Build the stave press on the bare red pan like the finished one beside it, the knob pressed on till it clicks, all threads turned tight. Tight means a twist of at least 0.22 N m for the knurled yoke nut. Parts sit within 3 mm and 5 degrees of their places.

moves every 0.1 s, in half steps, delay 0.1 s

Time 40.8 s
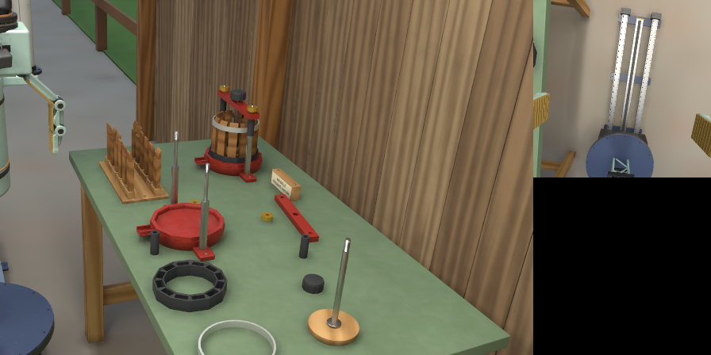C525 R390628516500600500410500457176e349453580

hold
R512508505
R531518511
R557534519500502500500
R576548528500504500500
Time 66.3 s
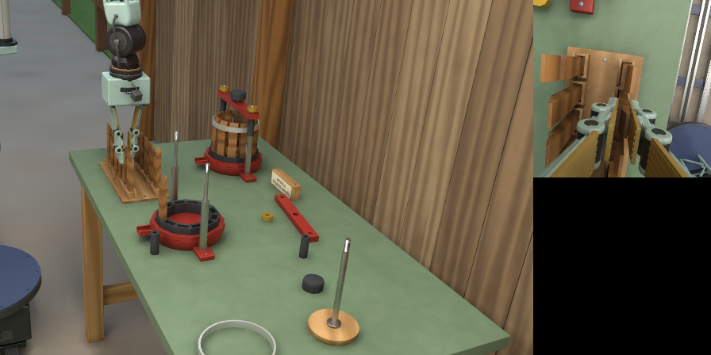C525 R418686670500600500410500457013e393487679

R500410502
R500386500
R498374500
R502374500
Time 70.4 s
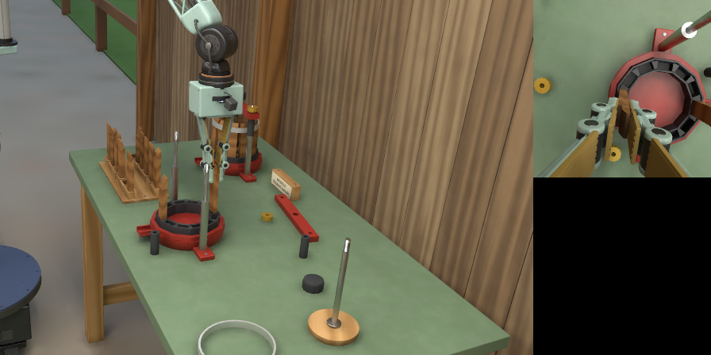C525 R485675623504600493410501457013e403509663

R498504504
hold
R498506502
R500510498504500502500
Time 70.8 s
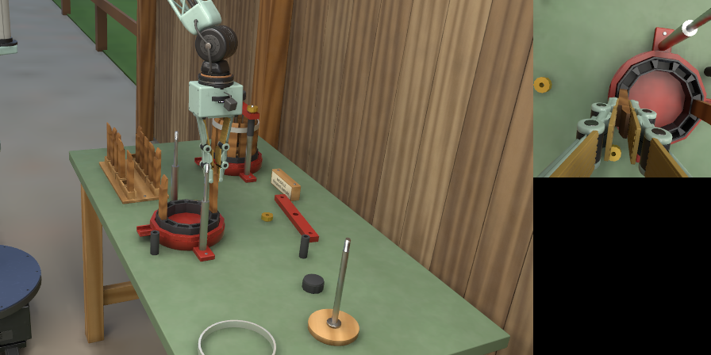C525 R485675624504600493410501457013e403509663

R502514496506500504500
R502518494506500502500
R502512494506500500500
hold
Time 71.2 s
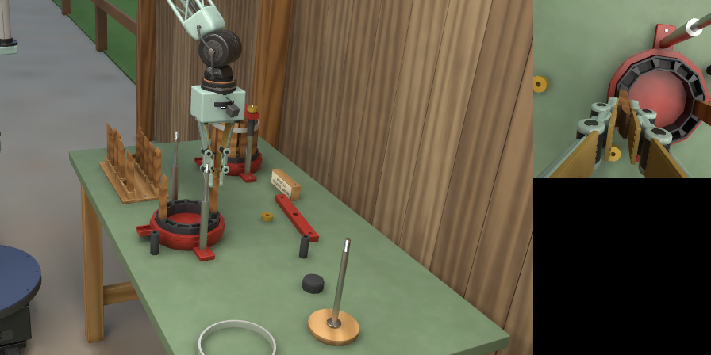C525 R485678623502600497410500457013e405513661

hold
hold
hold
hold
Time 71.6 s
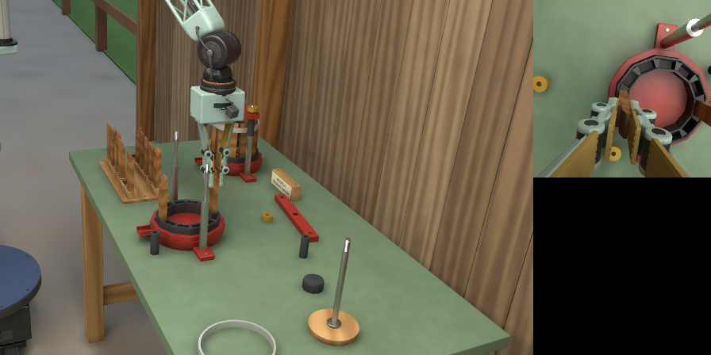C525 R485678623502600498410501457013e405513660

R502510498502500502500
R502520494504500502512
R502518496504500502500
hold
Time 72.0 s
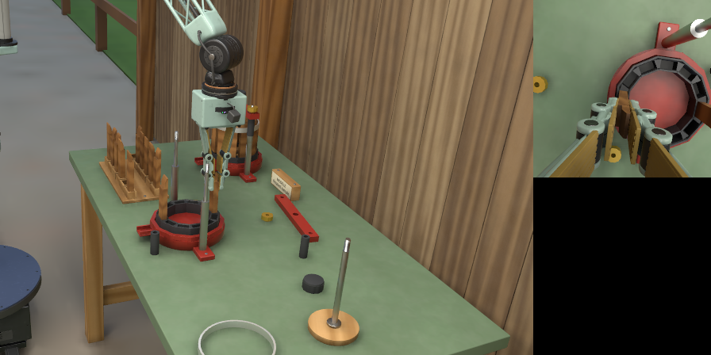C525 R486681622501600499410500457017e406516659

R500498500
R500496498
R500476498
R500446500
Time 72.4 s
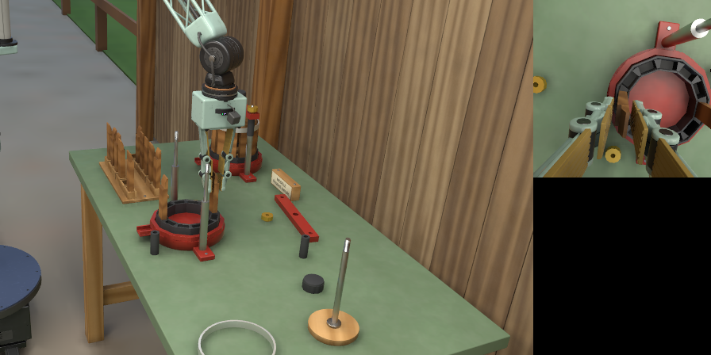C525 R486679622501600500410500457025e405516659

R500412500
R500392500
R498378502
R492380505502494502523
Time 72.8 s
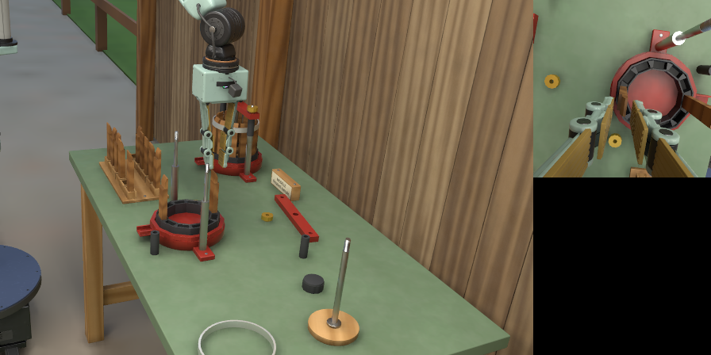C525 R486660622502600499410501457025e400506661

R466400521502474502500
R435426537502454502500
R412464551500438502500
R403494558500428504500
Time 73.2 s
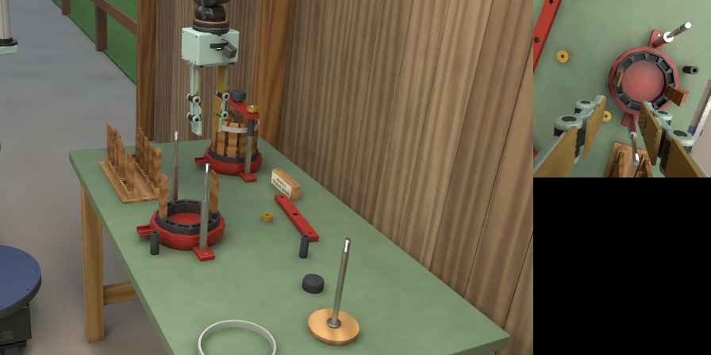C525 R476641627502600499422501437048e390489666

R399510562502426506500
R397510562502426506500
R397510562502426504500
R399510562502426504500
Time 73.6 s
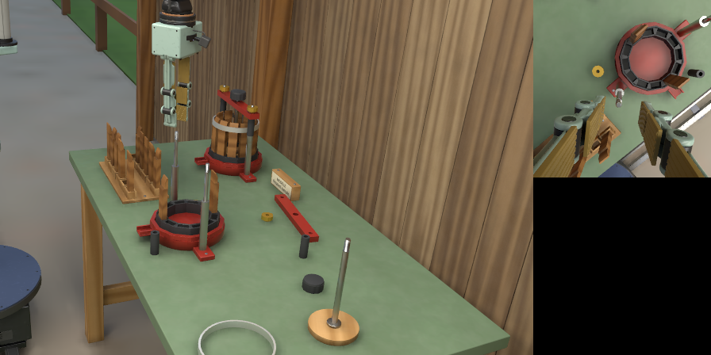C525 R452642642502600499474500403048e376472675

R397510562502426506500
R397514560502426506500
R407536555502432506500
R420564548502442506500
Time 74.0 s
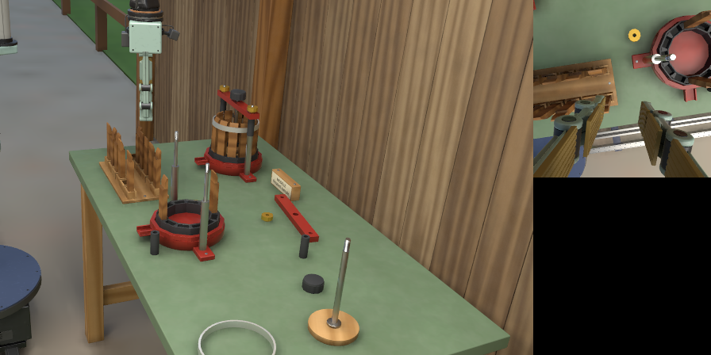C525 R430646655502600499527498404048e369464680

R451594530502464506500
R479604512502486504500
R496590502
R498560502502500502500
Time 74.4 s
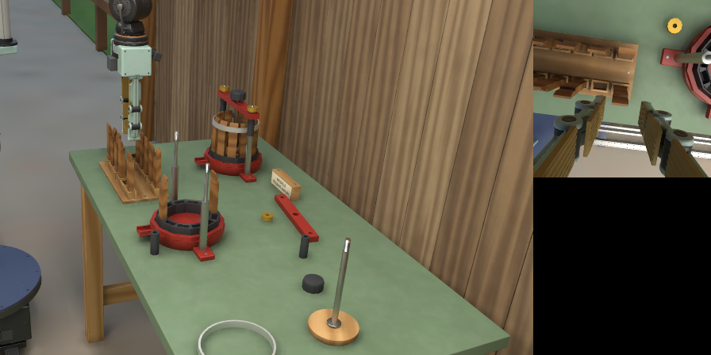C525 R424667658500600499543500410048e379474677

R498528502
hold
hold
hold
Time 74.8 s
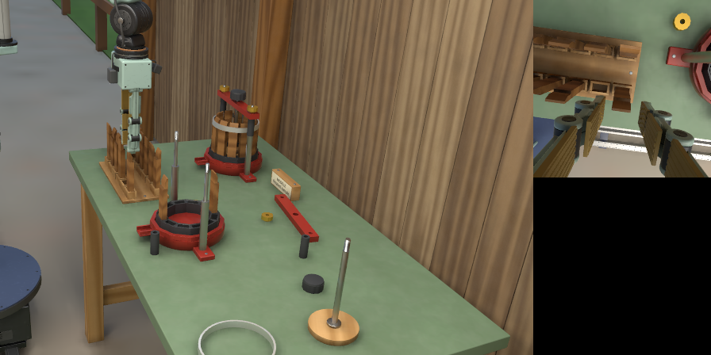C525 R424670659500600500543500410048e382477676

hold
hold
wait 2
R500498500
hold
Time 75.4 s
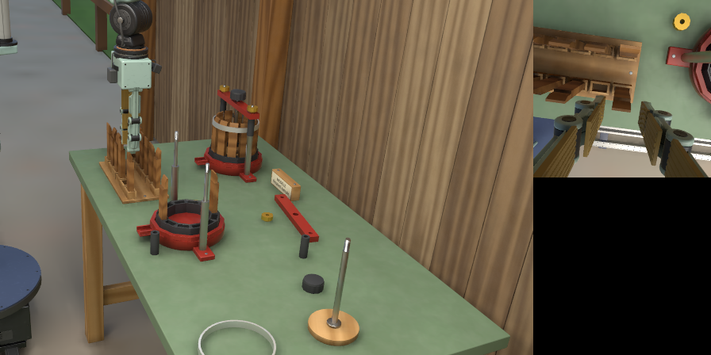C525 R424670659500600500543500410048e382476676

hold
hold
R500518500
R500538500
R500558500
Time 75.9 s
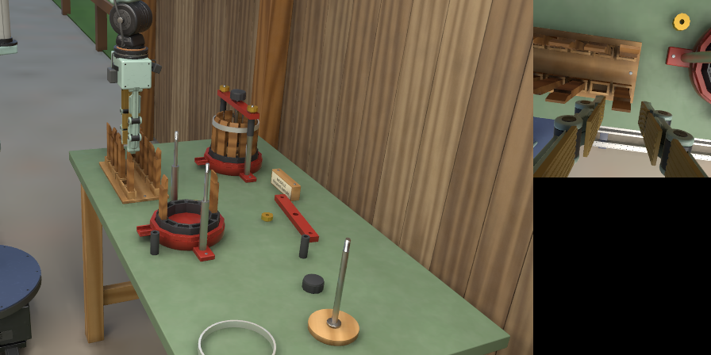C525 R424671659500600500543500410048e383477676

R498566500
R500558500
R500540500500500498460
R500518500500500498460
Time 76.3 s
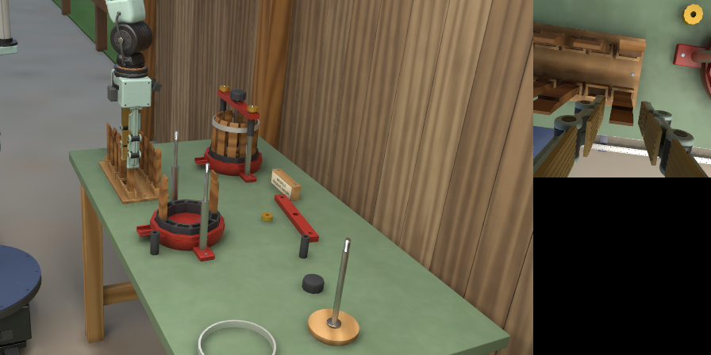C525 R424685659499600500543500410048e392488672

R500504500500500498460
R500500500500500500462
hold
hold
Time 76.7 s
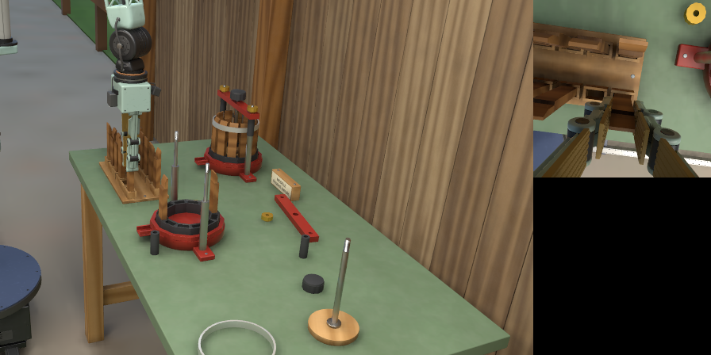C525 R424686659500600500543500410027e392489671

R500496502
R500476502
R500450500
R500418500
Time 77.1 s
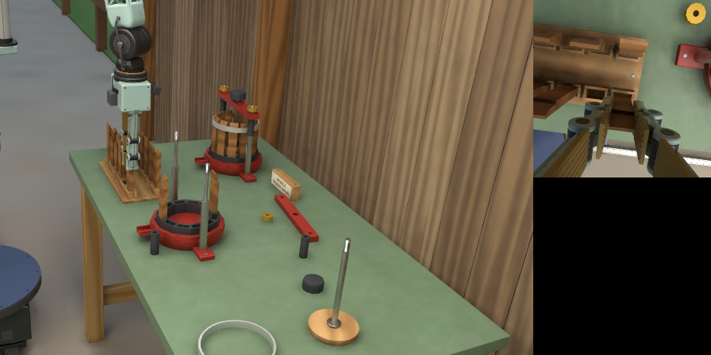C525 R424685659500600500543500410027e391487672

R500396500
R500384500
R502384496500502502500
R518394479500516502500
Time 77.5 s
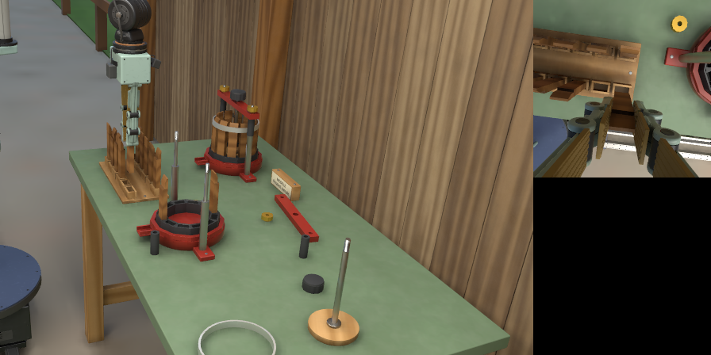C525 R424664659501600500543499410027e377472677

R537410459502530502500
R559446435502546502500
R575482418500560500500
R582504408500568500500
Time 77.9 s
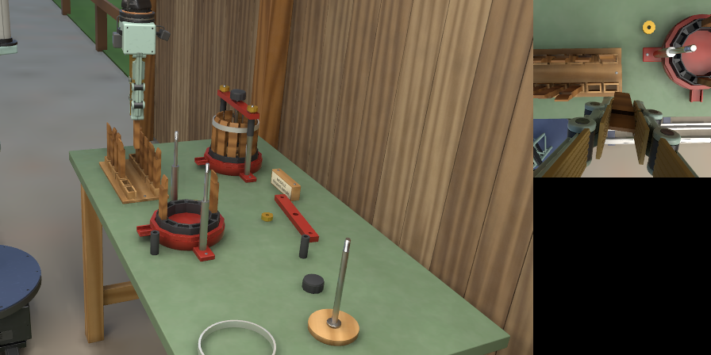C525 R433644649499600501518501402027e370466676

R582508408498568498500
R582508408496566496500
R582508408494566496500
R582508408494568498500
